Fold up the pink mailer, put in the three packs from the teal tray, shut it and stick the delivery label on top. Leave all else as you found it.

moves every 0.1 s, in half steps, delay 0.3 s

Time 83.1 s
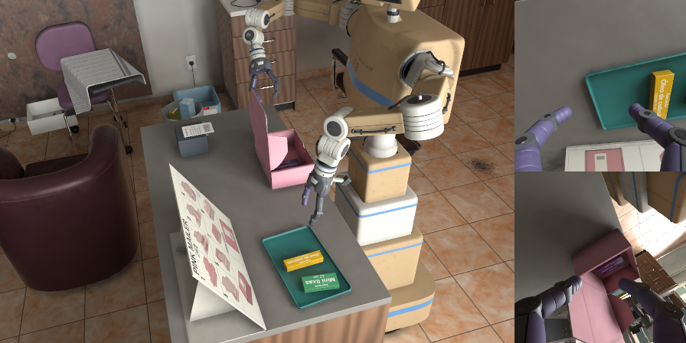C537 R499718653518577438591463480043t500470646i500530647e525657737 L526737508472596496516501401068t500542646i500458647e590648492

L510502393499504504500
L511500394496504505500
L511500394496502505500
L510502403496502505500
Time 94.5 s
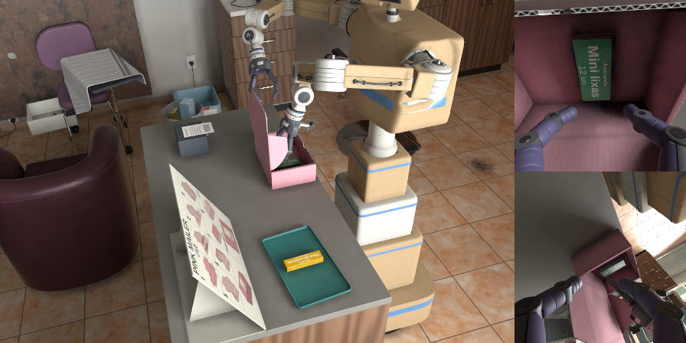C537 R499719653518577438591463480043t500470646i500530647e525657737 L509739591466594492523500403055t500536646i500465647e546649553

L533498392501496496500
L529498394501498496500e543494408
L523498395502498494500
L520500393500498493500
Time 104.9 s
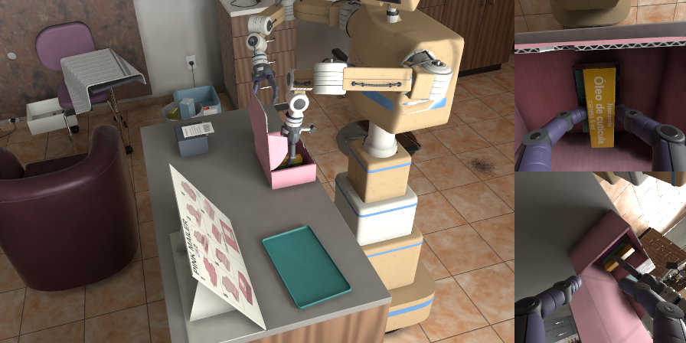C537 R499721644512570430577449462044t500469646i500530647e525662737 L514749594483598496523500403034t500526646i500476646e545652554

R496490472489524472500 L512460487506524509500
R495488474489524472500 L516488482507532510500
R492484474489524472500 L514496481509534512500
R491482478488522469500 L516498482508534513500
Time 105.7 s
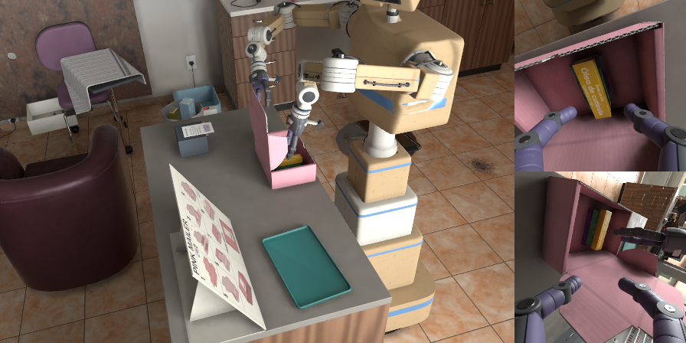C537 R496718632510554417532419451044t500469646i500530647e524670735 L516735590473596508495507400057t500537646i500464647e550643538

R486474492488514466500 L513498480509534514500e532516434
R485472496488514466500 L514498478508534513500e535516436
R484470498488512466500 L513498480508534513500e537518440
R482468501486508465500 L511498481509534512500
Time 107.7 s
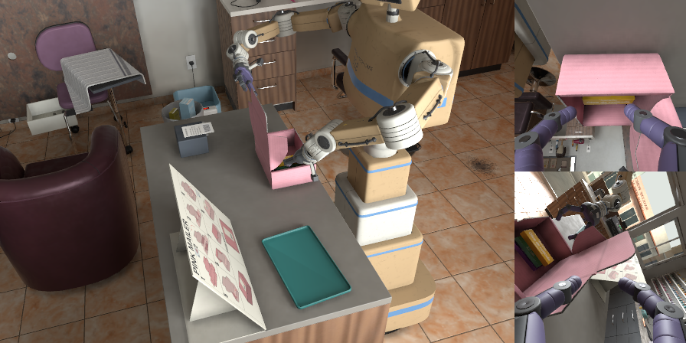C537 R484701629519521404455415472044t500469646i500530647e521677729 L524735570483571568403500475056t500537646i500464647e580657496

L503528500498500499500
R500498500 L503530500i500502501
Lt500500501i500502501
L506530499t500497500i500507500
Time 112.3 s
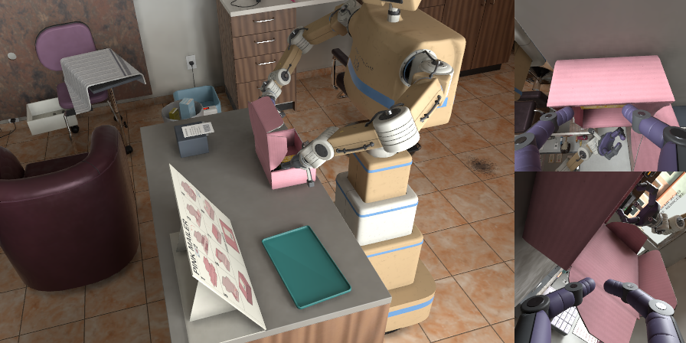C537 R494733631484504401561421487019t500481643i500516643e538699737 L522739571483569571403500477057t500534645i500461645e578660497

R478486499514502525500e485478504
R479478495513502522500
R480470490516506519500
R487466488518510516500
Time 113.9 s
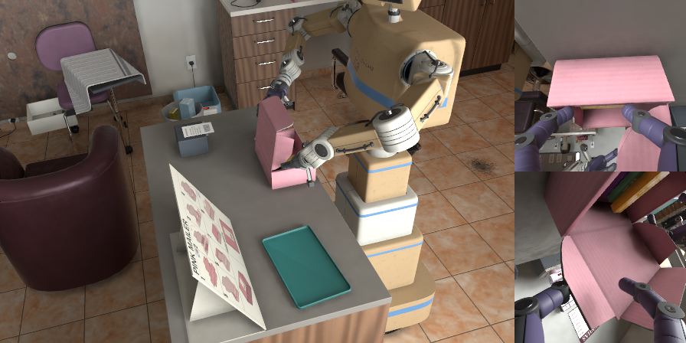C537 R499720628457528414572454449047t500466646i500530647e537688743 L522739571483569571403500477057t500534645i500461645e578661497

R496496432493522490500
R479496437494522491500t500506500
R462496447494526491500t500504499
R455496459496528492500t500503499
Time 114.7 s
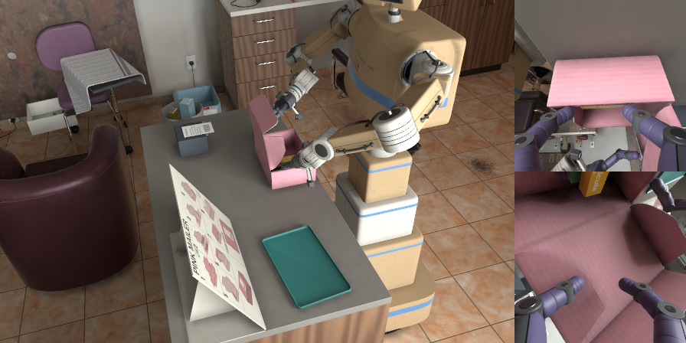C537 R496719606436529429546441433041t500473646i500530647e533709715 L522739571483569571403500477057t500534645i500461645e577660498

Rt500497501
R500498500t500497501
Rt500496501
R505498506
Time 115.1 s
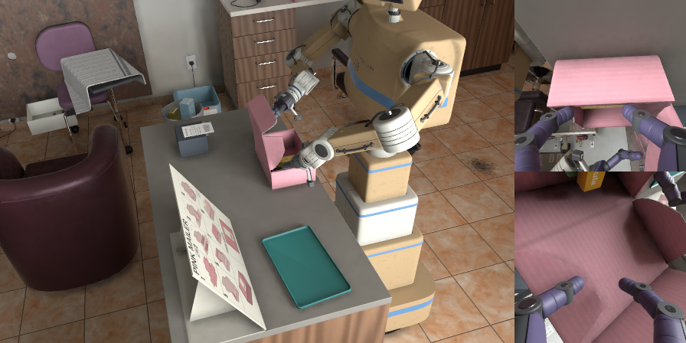C537 R496719606434530431545441433041t500473645i500530647e533710712 L522739571483569571403500477057t500534645i500461645e577660498

R524494538498492499500t500496501
R543490569497484498500t500496501e510464594
R543484579500478497500t500497500e503430614
R529482571501474498500t500499500e498406610
R514478562504472498500t500501500
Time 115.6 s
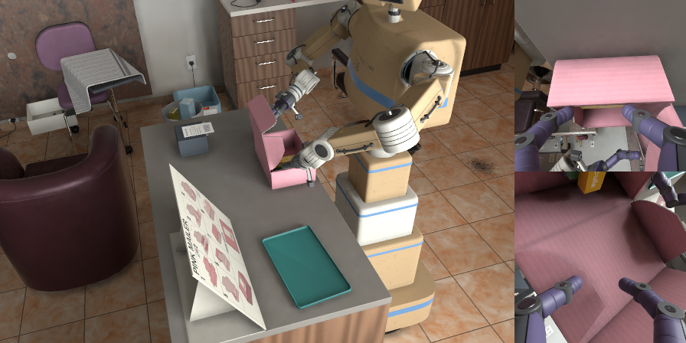C537 R497719609436530429546441434044t500470646i500530647e534709716 L522739571483568571403500477057t500534645i500461645e577661498

R500476554504472495500t500502500
R487470545505474494500
R477468538505474494500
R469464529506474495500
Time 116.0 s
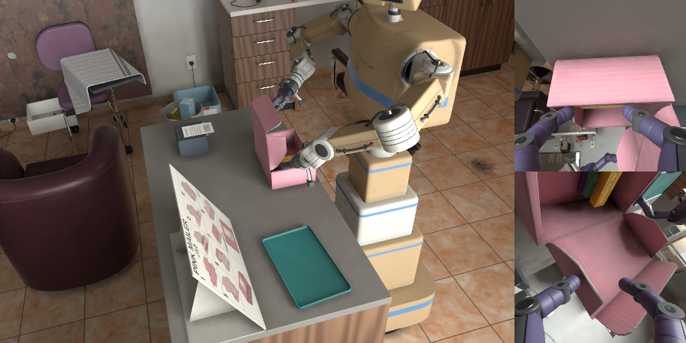C537 R504715623448530420555441442046t500468647i500530647e535693737 L522739571483569571403500477057t500534645i500461645e577660497

R462460521509474494500
R458462509509476494500
R458464499511476496500
R461466486512476494500
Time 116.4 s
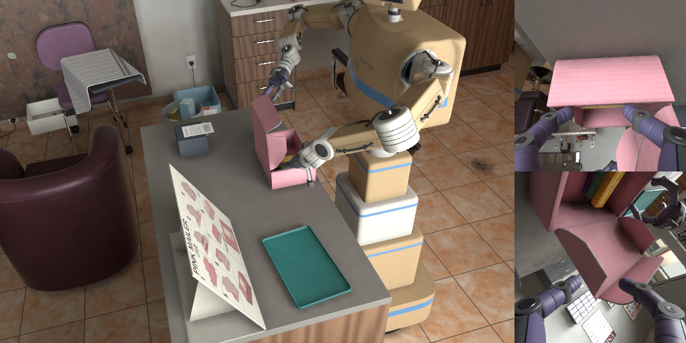C537 R500709631464534413563440451044t500469647i500530647e536677747 L522739571483569571403500477057t500534645i500461645e577660497

R465468474514478495500
R475476459514480495500
R482484450511480498500
R492492440510482497500
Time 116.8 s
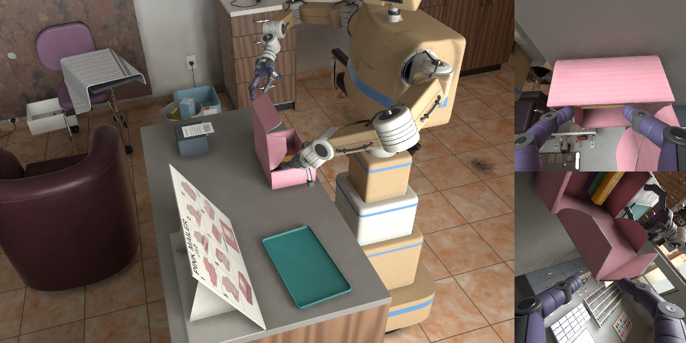C537 R492702631481542411569441458044t500469647i500530647e530670743 L522739571483569571403500477057t500534645i500461645e577660497

R503498435510484497500
R515504429511484498500
R521508428510486500500
R528512429510488500500e475482429
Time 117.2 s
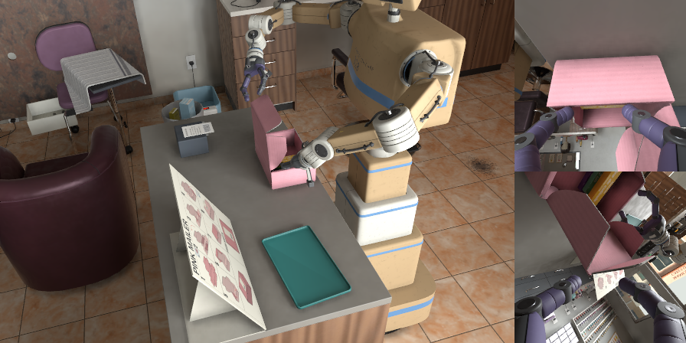C537 R488699622495549413573442464044t500469647i500530647e520666731 L522739571483569571403500477057t500534645i500461645e577660497

R532514439510488500500e484486438
R541514468504486511500e493500472
R548516493498482523500e502510507
R551518508495480531500
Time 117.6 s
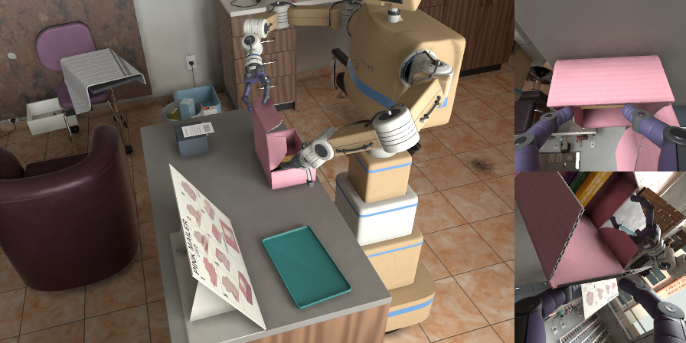C537 R492701607505555417576444468044t500469647i500530647e514663715 L522739571483569571403500477057t500534645i500461645e577660497

R550520510495478534500
R547524507495478534500
R542528507496478532500
R539530504498480533500
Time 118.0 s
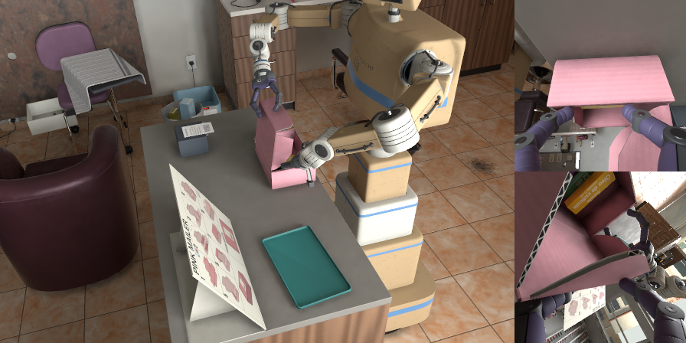C537 R501705603508556418586455477045t500469647i500530647e513663714 L522739571483569571403500477057t500534645i500461645e578660497

R536532505498480533500t500501499
R535536503496478532500
R529538501495478531500i500499499
R526540502496478532500
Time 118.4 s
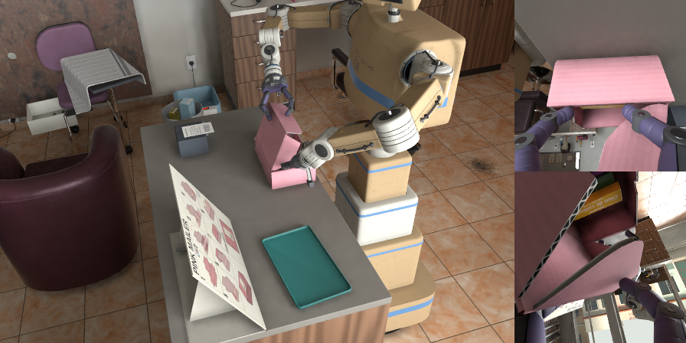C537 R510710604507556417597477493045t500469647i500531647e514667717 L522739571483569571403500477057t500534645i500461645e578660497

R522542501496480532500i500498500
R518542499498480533500i500497500
R514542498498482533500
R511540498495482534500
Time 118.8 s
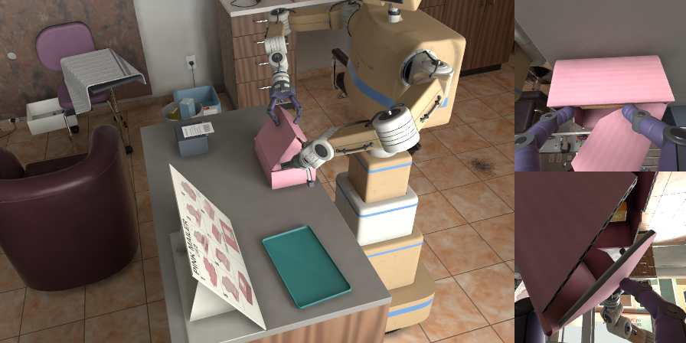C537 R516718605507555417600500509046t500469646i500531646e515671718 L522739571483569571403500477057t500534645i500461645e577660497

R513542500495480534500i500496500e506524499 L508526499
R514542501495480534500e505522496 L507512498
R516542499497484530500 L508494493
R514530498501496508500i500495500 L511476481t500496500i500509500
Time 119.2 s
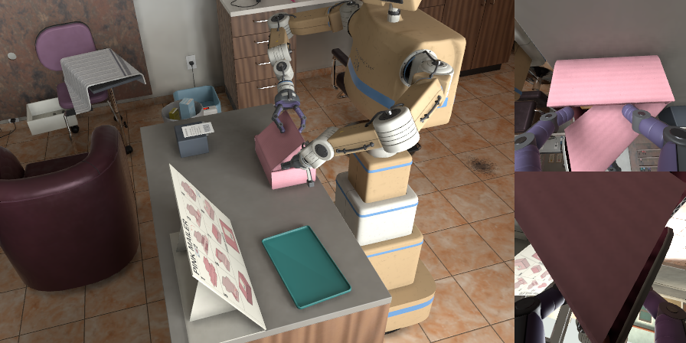C537 R520726605506554416594524522046t500469646i500532646e517677718 L522739571483569571403500477057t500534645i500461645e577660498

R512518497505510486500 L515458469t500499500i500502500
R510510497509518474500t500503501i500494499 L525446456t500506501i500493501
R510508497510518473500 L531442451
R504504498507512483500t500504500i500494498 L523462469
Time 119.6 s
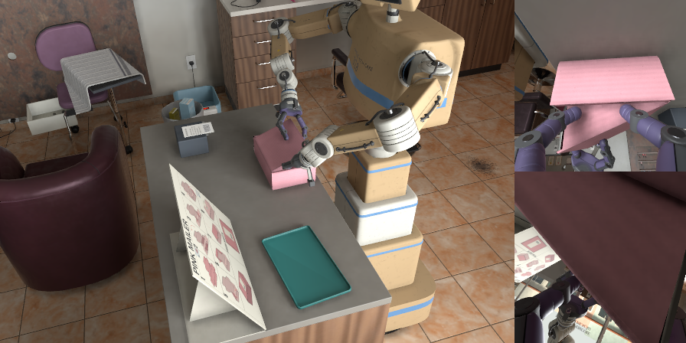C537 R522734604505554416586540531048t500468646i500532647e517681718 L523737569484570569403500477043t500531645i500471645e579659496

R503502500i500494499
Rt500504499i500495499
R500498503t500504499 L500498503500500500500
hold
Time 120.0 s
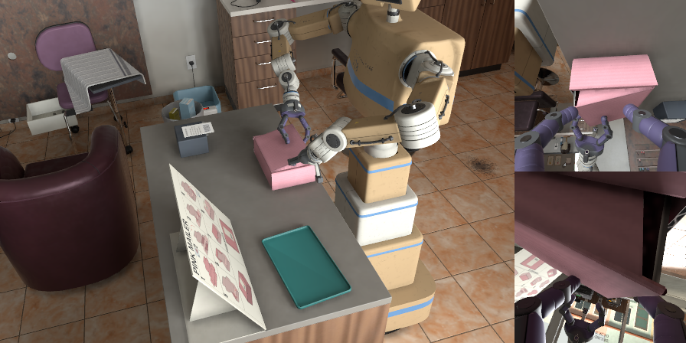C537 R524736604505558418594524523045t500468647i500530647e517681715 L528727560483570569403500476055t500536646i500465646e589653492

Rt500505499
hold
hold
R503504500503508490500 L511484488
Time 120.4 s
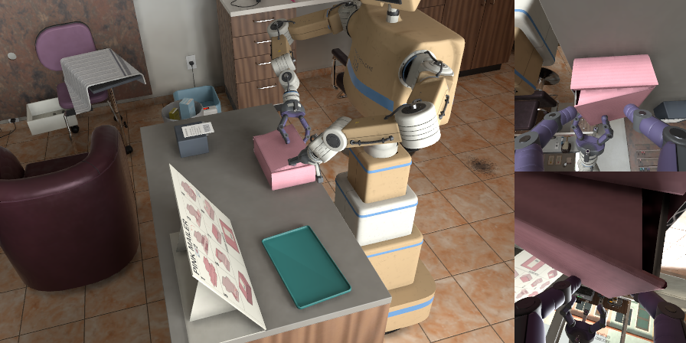C537 R523736604505558419594524523045t500469646i500530647e517681715 L528727560483570569403500476056t500537646i500464646e589653492

R507508498505516479500i500495499 L518472479
R508508496509520474500 L517478483
R506506495510520473500 L508490496
R504504495510520473500
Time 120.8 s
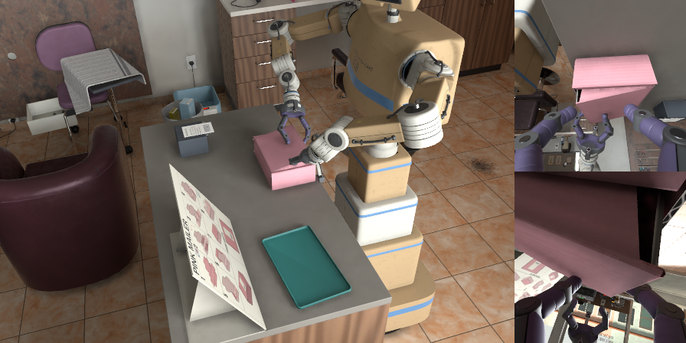C537 R524737603505559419596519520044t500470646i500530647e517681715 L529725558483570569403500476056t500537646i500464646e590653491

R504504495510522473500i500498500
R504504495509522474500t500501500i500502501
R504504498509520477500t500499500i500504501
R503502500508512486500
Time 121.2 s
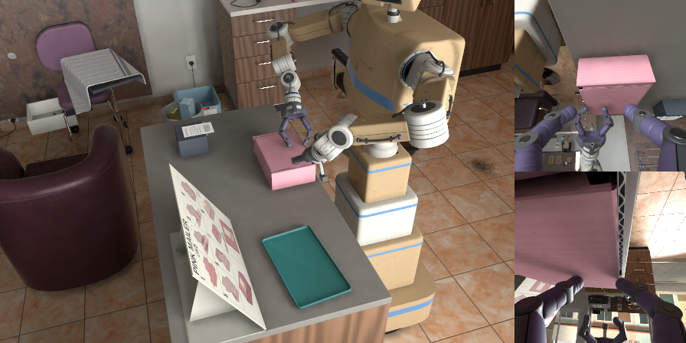C537 R524738602505563423600499505037t500472646i500526646e516682712 L530723556483570569403500476056t500537646i500464646e593652490

R503500502
R504484505t500499501
R503462510t500498501i500501500
R505440516498500499500
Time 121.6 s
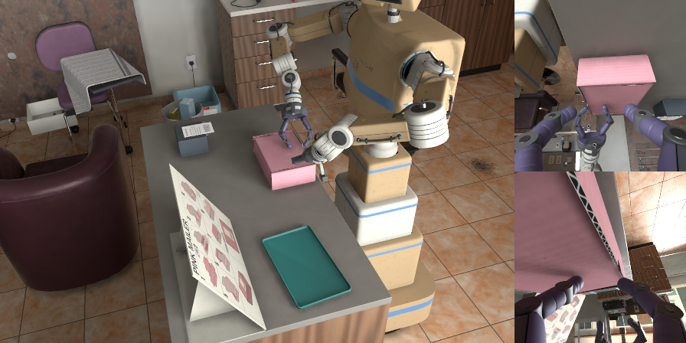C537 R524738601504567426599487493041t500472645i500529647e515681708 L530723556483570569403500476056t500537646i500464646e593652490

R511440523
R510458517
hold
hold
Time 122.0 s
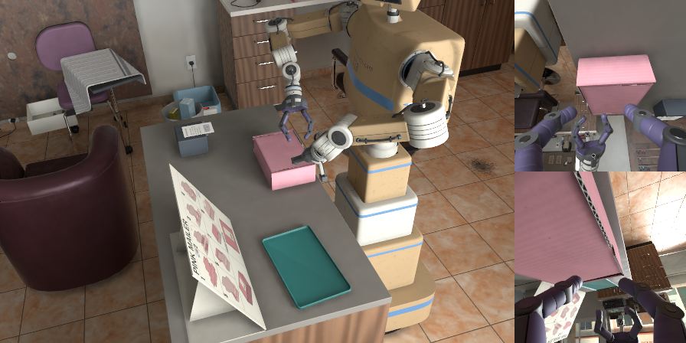C537 R525730603504567426599486493043t500470646i500530647e514677709 L530723557483570569403500476056t500537646i500464646e593652490

hold
hold
hold
R502498504
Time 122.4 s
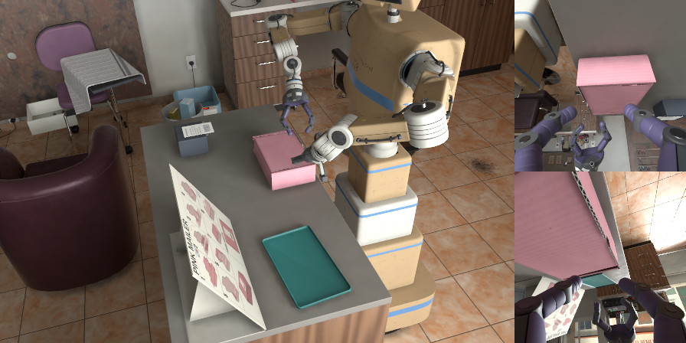C537 R526727605505567426599486493043t500470646i500530647e514673711 L530723557483570569403500476056t500537646i500464646e593652490

R504498505
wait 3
R491496508496510495500t500506500i500489500e503500512 L493496520499488494500t500488500i500512500
R482496514493522490500e508506526 L485496536500476490500
R476498522490528487500t500506500i500495500 L483496550500468487500t500487499i500512500
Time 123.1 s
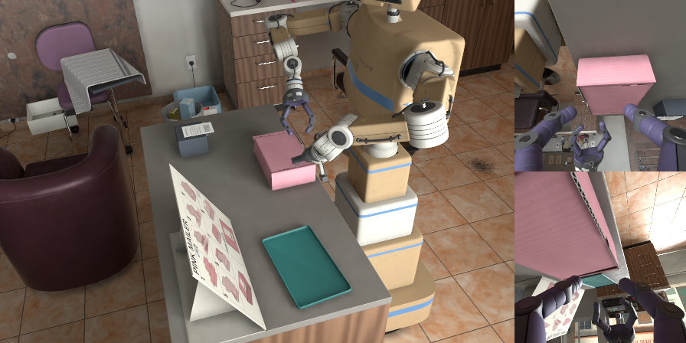C537 R526727605505567426599486493043t500470646i500530647e514673711 L530723557483570569403500476056t500537646i500464646e593652490

R476498522490530487500t500506500i500496500 L482494551501466486500i500511500
R475496521488532486500t500503499i500496499 L484492553504464485500t500494500i500505500
R473496520489532484500t500508497i500486496 L485492551504464485500t500496500i500505500
R472496521489534484500t500504499i500495499 L489490552502464487500t500497499i500505498
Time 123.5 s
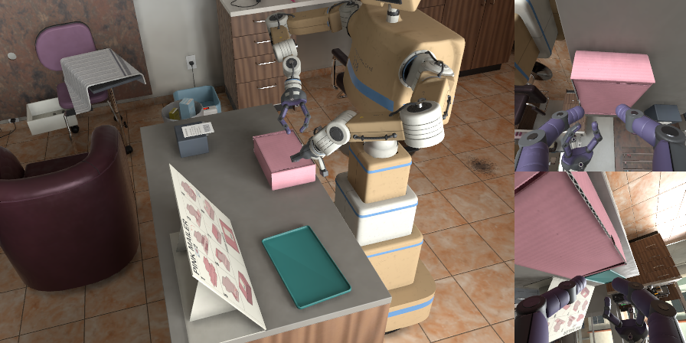C537 R523727607499564423596479482029t500476646i500521647e515675716 L527723562478572566407506463034t500525646i500475647e590652491

R469496522487534483500t500509498i500490497 L492488551504462488500t500491497i500514495
R468496523486534485500t500498502i500506502 L499486552504462491500t500497499i500504499
R468496523488534486500 L508486550503462492500t500494498i500508497e463480527
R468496523489534484500 L516486549502462494500t500504502i500493503e458472533
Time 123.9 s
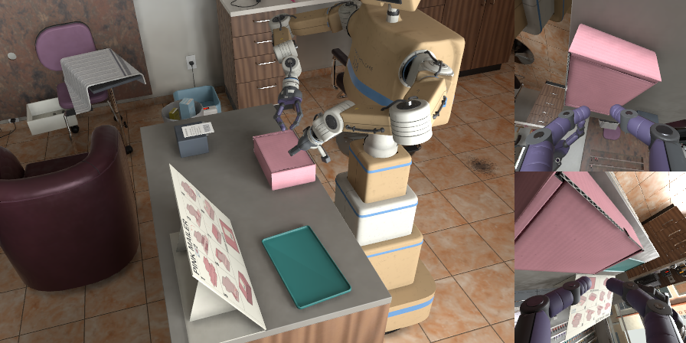C537 R516726611487559420587467462014t500483644i500513645e519679723 L523722573470573561421516441022t500519646i500481646e584652494

R467496525487534483500 L521484543501464496500e457478535
R465496524486534485500t500499500 L515488526501478498500e472486524
R466496522488534486500 Le489492512
R466496522489534484500 L504498501500498500500
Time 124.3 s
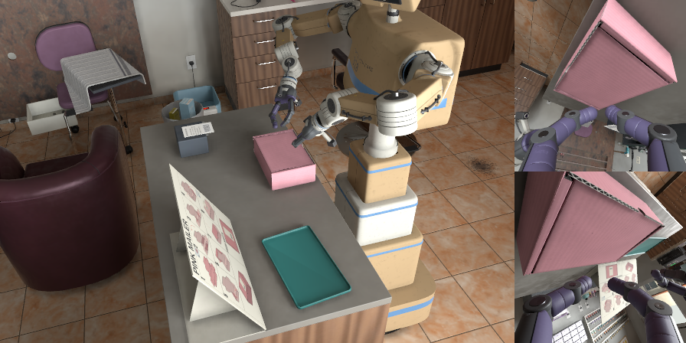C537 R509726616474554420571454446020t500481646i500517646e523682729 L524720583458574553441522422008t500514644i500489644e576649499

R466492522489536484500 L503496500
R467494525489536484500
R467494525489534484500
R465494524489534484500
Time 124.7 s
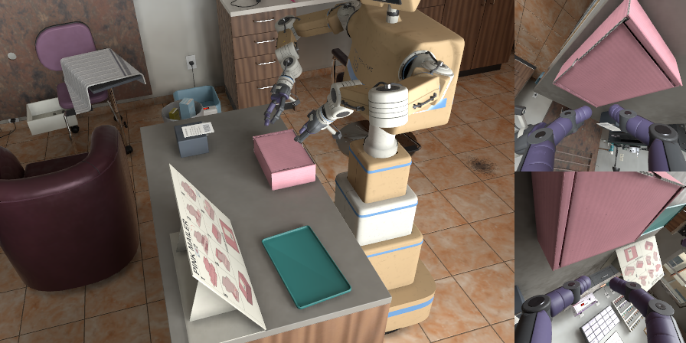C537 R501725621461551423550442436022t500480646i500518646e526684732 L525719586454574548450523417019t500518646i500482646e573646503

R465494524488534486500e500496497
R466494522488534486500
R466494522489534484500
R466494522489536484500
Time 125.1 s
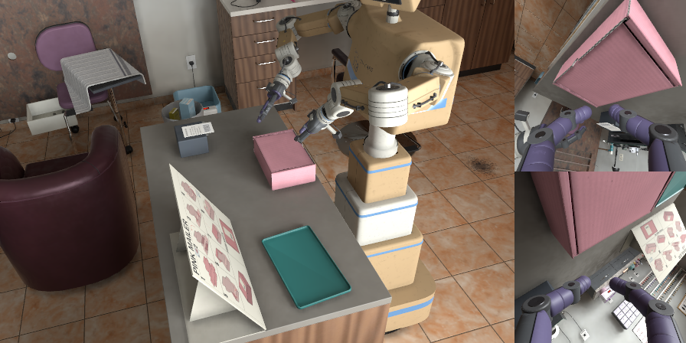C537 R493725626449551431525432431022t500480646i500519646e527685733 L525719586454574548450523417020t500518646i500482646e573646503

R466494522489536484500
R468494523489534484500
R468494523489534484500
R469494522489534484500
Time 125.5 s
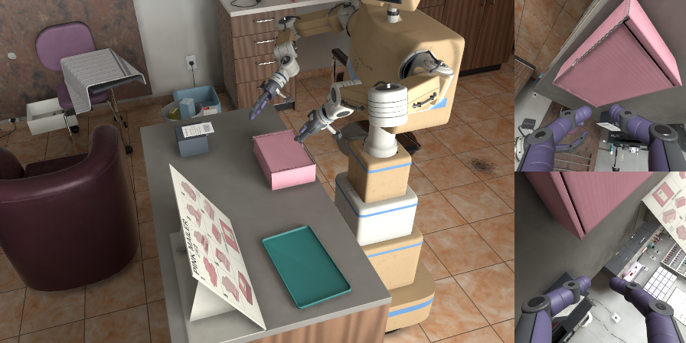C537 R484724631438551441500424434022t500480646i500519646e526684732 L525719586454574548450523417020t500518646i500482646e573646503

R469494522489534484500
R470494520489534484500
R470494520489536484500
R471494519490536483500e473486453
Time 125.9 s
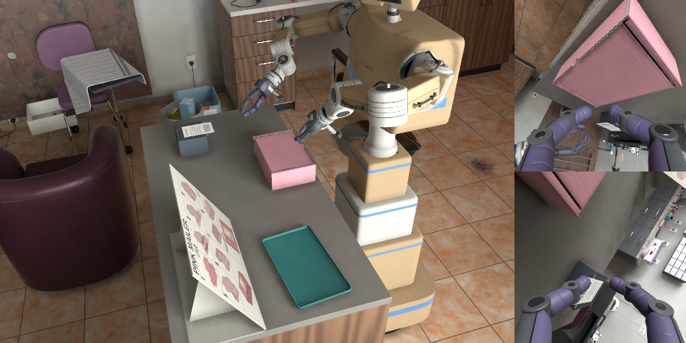C537 R477723636431554452476421444022t500480646i500519646e523682729 L525719586454574548450523417020t500518646i500482646e573646503

R473494517490534483500e476482452
R475494517491532486500
R477494518491532486500
R478494516491532486500e480480463
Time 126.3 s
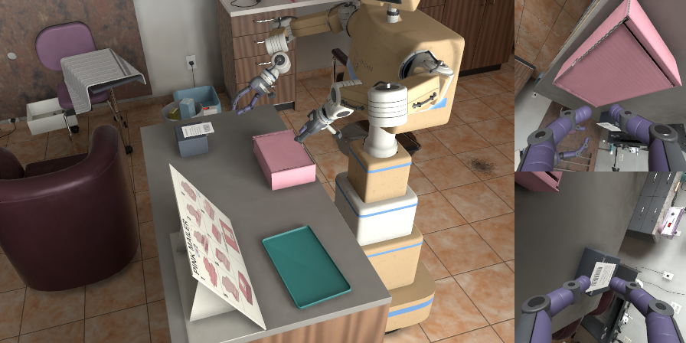C537 R470723641427559465455421459022t500480646i500519646e519680722 L525719586454574548450523417020t500518646i500482646e573646503

R480494513492528487500e481470469
R490496507496516492500e490478480
R498496503
R503498502500502500500
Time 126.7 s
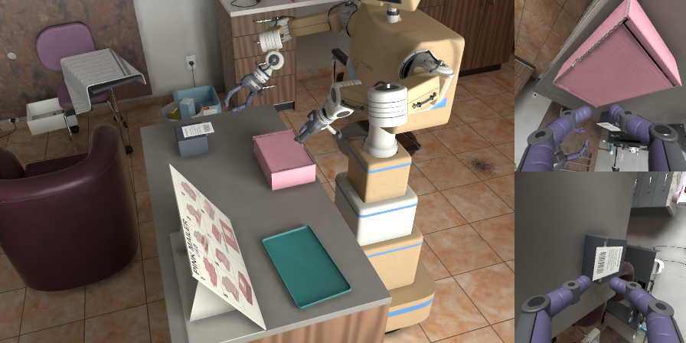C537 R465722645427565477439424477022t500480646i500519646e515677714 L525719586454574548450523417020t500518646i500482646e573646503

R503496502
hold
hold
hold
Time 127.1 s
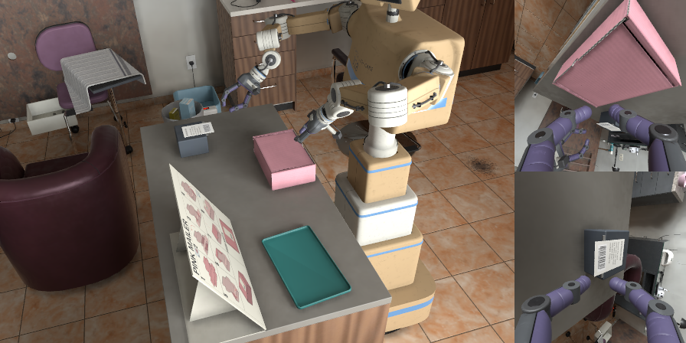C537 R463722646428567481435426483022t500480646i500519646e514674712 L525719586454574548450523417020t500518646i500482646e573646503

hold
R504496498
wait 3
R497514498496500512500
R489532494494498525500
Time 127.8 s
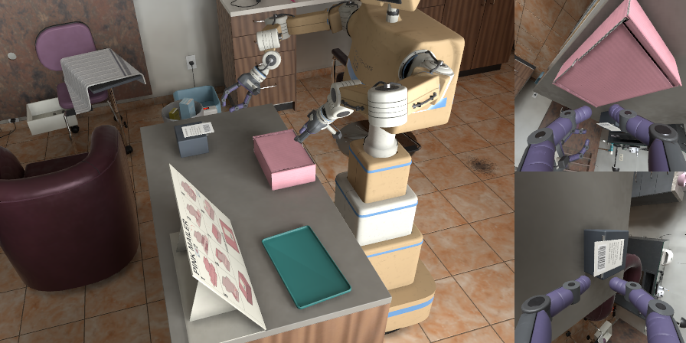C537 R463722645428567481435426483022t500480646i500519646e514674712 L525719586454574548450523417020t500518646i500482646e573646503

R488540496493500530500e518522543
R490536497493500530500e506486529
R492532497491500528500e489456502
R488534499491500528500
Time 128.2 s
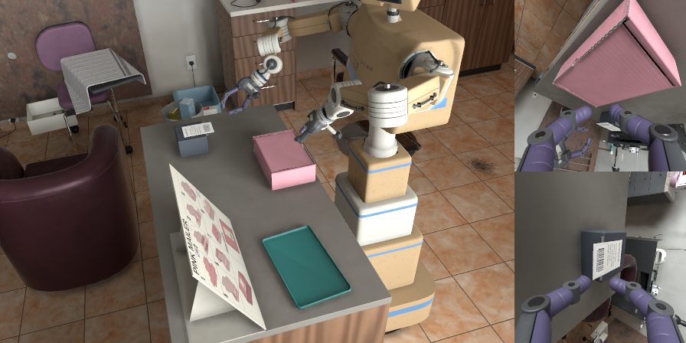C537 R461725644423561480441420484022t500480646i500519646e516678715 L525719586454574548450523417020t500518646i500482646e573646503

R478538499490500530500e474468424
R465534497491498528500e484504424
R456524492496498519500e499538457
R454518488e510552490
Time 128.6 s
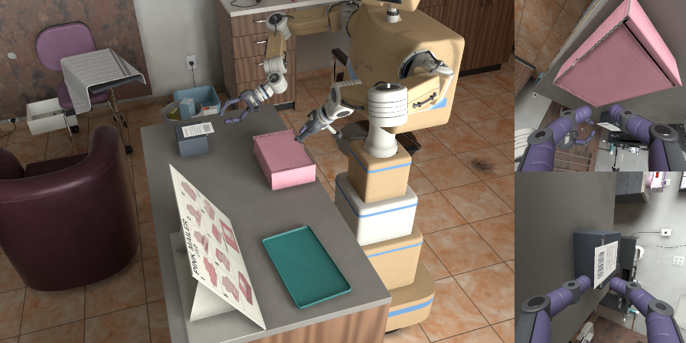C537 R459734643413544478458410489022t500480646i500519646e515673714 L525719586454574548450523416020t500518646i500482646e573646503

R460514493e512544501
R471510496
R486502499
hold
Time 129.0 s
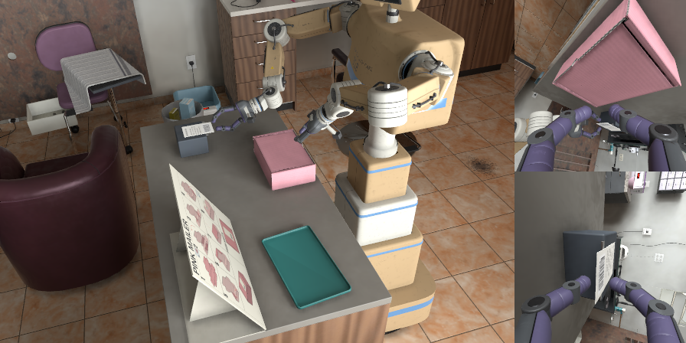C537 R449739641408531476470405492022t500480646i500519646e513678705 L525719586454574548450523417020t500518646i500482646e573646503

R502498501
hold
hold
Rt500505500i500495500
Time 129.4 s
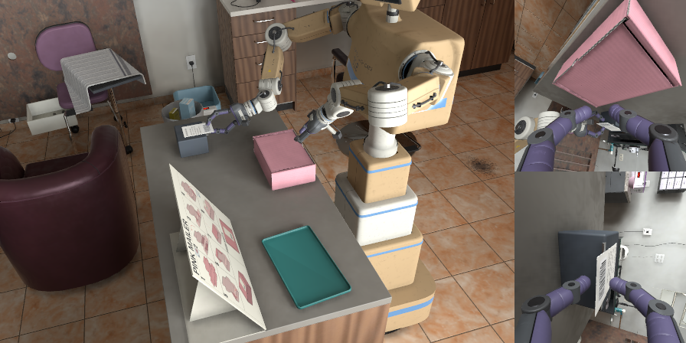C537 R445741640408531476470405492022t500480646i500519646e514681705 L525719586454574548450523417020t500518646i500482646e573646503

hold
Rt500505500
Rt500505500i500495500
Rt500505500i500495500
Rt500505500i500495500
Rt500505500i500495500
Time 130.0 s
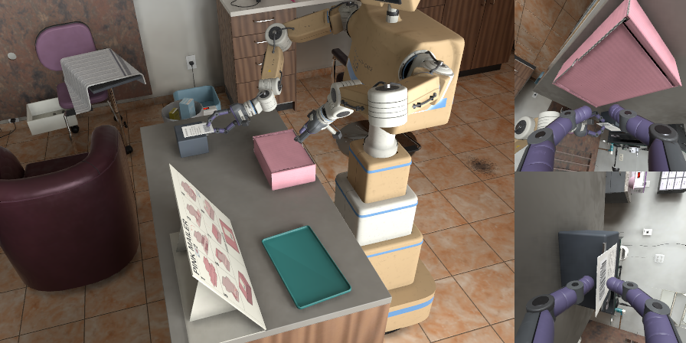C537 R445741640408531476470405492013t500485646i500515647e514681705 L525719586454574548450523417020t500518646i500482646e573646503

Rt500505500i500495500
Rt500505500i500495500
Rt500504498i500494497
Rt500510495i500485492
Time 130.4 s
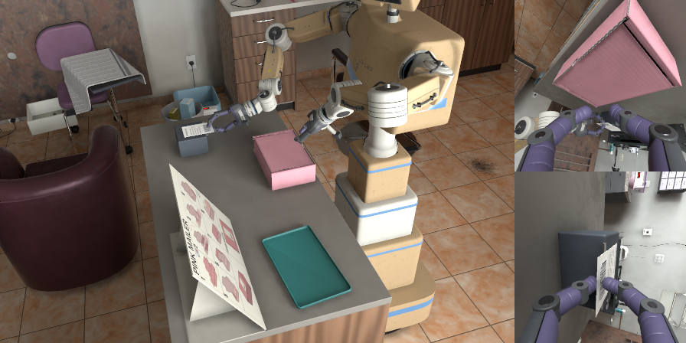C537 R445741640408531476470405492002t500491646i500509647e514681705 L525719586454574548450523417020t500518646i500482646e573646503

Rt500515491i500477486
hold
Rt500515492i500477488
hold
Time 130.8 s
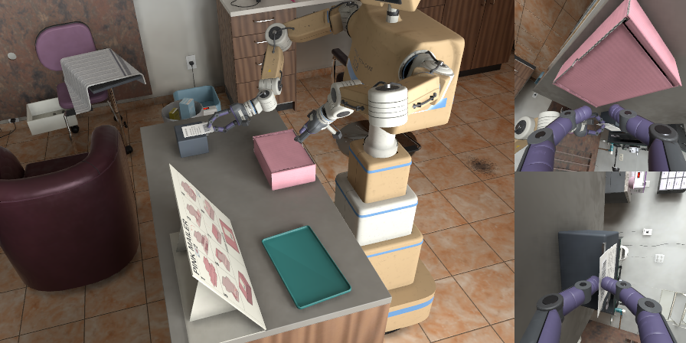C537 R445741640408531476470405492000t500493646i500508647e514681705 L525719586454574548450523417020t500518646i500482646e573646503

hold
R504492501
R503478500
R500462500500500497500
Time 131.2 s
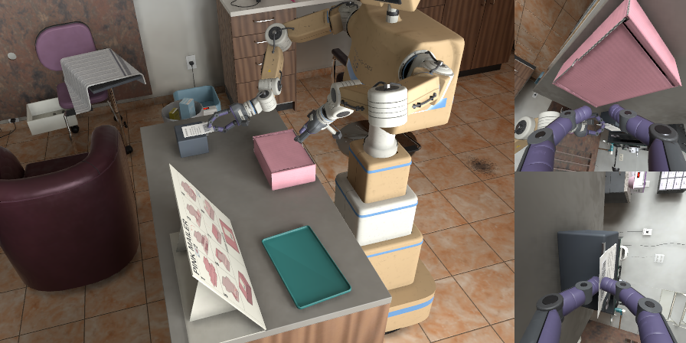C537 R445741640408531476470405492000t500495645i500507646e514681705 L525719586454574548450523417020t500518646i500482646e573646503

R497450498501500496500
R498442496502496497500
R505436494501490498500e499464529
R516440489500480500500
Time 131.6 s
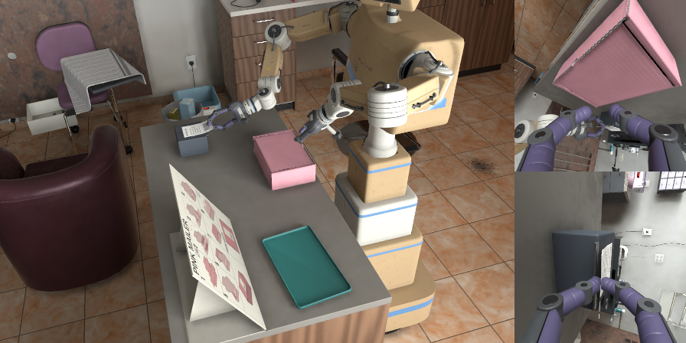C537 R444737640408532476469405492000t500495645i500506646e514679707 L525719586454574548450523417020t500518646i500482646e573646503

R534460485500470500500
R547478483500464500500
R551488481499464502500e511494536
R553492479499462502500e516504539
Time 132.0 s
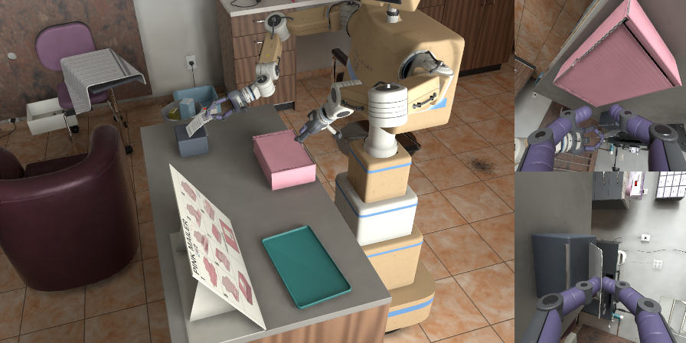C537 R445726638411533470469406489000t500495645i500506646e514672713 L525719586454574548450523417020t500518646i500482646e573646503

R554492480499460502500e514502535
R554492480499462502500e513498530
R555496479499462502500e514506528
R554496478500462500500e512504524
